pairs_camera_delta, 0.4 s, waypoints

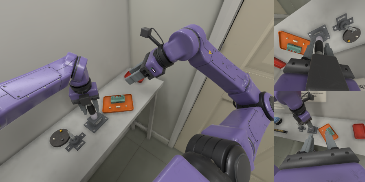R -18 -55 468, -72 35 60, 25 -67 70, 41. L -193 77 543, 0 72 69, -95 22 -23, 38. Base. Camera 533, 0 -72 -69

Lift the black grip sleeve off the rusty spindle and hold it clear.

R: position x=+0 y=+0 z=+0 | L: position x=+0 y=+1 z=+0 rotation rx=+0.0 ry=+44.9 rz=+43.3 | base forward=+0 left=+0 turn_left=-0.1
